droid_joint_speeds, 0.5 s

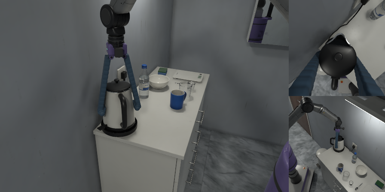R joints 67 47 90 1 44 -152, 327 -710 117, 0 1 -100, -100 9 0, 140. Torso joints 255. Camera 559 97 630, -36 -81 -47, -92 40 2

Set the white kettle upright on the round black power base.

[0.00, 0.03, 0.01, 0.00, -0.04, 0.00, 0.41, 0.000]
